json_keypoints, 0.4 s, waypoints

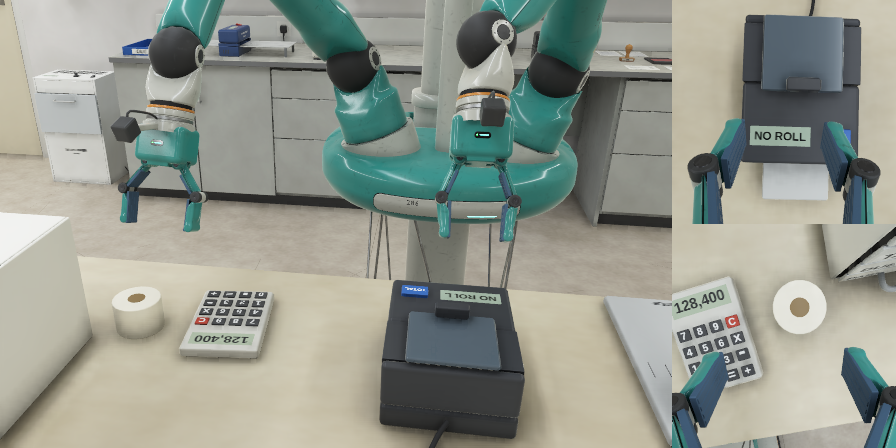R 574 -399 141, 37 -6 -93, -15 -99 0, 86. L 615 22 181, 49 0 -87, 0 -100 0, 59. Camera 1295 -41 491, -90 -14 -41, -15 99 0
{"right": {"points": [529.4, -392.3, 252.0, 582.0, -347.1, 140.7, 566.2, -451.9, 141.1]}, "left": {"points": [555.8, 22.1, 285.6, 614.7, -17.4, 181.0, 615.0, 61.7, 181.2]}}

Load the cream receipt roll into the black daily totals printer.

{"right": {"points": [538.2, -412.8, 215.7, 599.7, -369.9, 108.1, 581.4, -474.3, 108.2]}, "left": {"points": [568.0, 1.0, 261.2, 636.3, -38.5, 162.5, 636.6, 40.7, 162.8]}}
